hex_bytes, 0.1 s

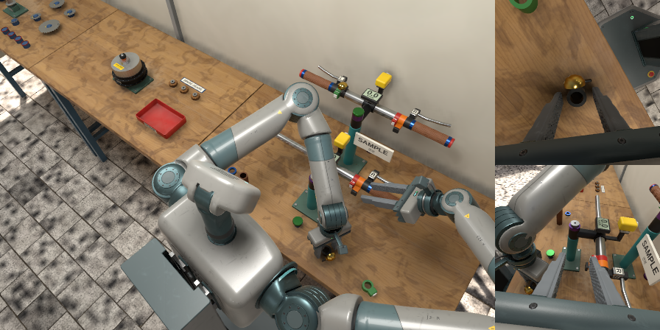R 271 1012 583, -63 58 53, 64 0 76, 44. L 150 1262 513, 0 100 0, -91 0 -42, 55. Base. Camera 1279, -8 82 57, 100 9 0

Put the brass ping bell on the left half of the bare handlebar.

800800800800800800A8C80080080080080080091B800800800
